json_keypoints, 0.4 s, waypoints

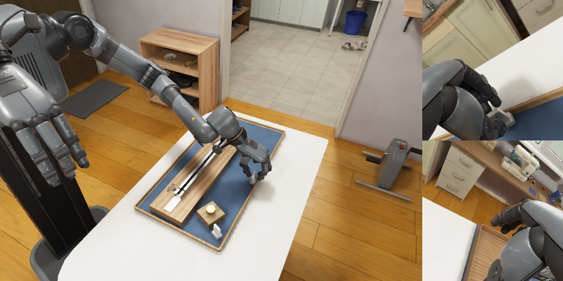R 503 -52 1236, 0 0 -100, 100 0 0, 96, tips 17 -13 122, 29 106 123, 6 107 125, -18 107 121. L 599 431 843, 5 3 -100, -90 -43 -6, 18, tips 17 -30 123, 25 -64 124, 6 -64 125, -13 -40 67. Base. Camera 908 -149 1541, -49 58 -65, 76 65 0
{"right": {"points": [503.2, -51.8, 1355.6, 445.2, -51.9, 1235.6, 561.2, -51.8, 1235.6], "thumb": [16.9, -12.7, 121.9], "index": [29.1, 106.0, 123.5], "middle": [5.6, 107.0, 124.6], "ring": [-18.0, 106.8, 121.1]}, "left": {"points": [592.9, 427.8, 962.6, 582.2, 423.2, 841.7, 616.5, 439.6, 844.0], "thumb": [16.5, -29.5, 123.2], "index": [25.1, -64.5, 124.3], "middle": [5.6, -63.8, 124.7], "ring": [-13.1, -40.2, 66.7]}, "base": [0.0, 0.0, 0.000]}

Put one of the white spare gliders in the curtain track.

{"right": {"points": [503.3, -51.4, 1355.3, 445.3, -51.5, 1235.3, 561.3, -51.5, 1235.4]}, "left": {"points": [593.1, 427.9, 960.6, 585.2, 424.7, 839.9, 613.4, 438.1, 841.8], "thumb": [16.5, -33.5, 123.2], "index": [25.1, -60.5, 124.3], "middle": [5.6, -58.8, 124.7], "ring": [-13.3, -40.0, 65.9]}, "base": [0.0, 0.0, 0.001]}
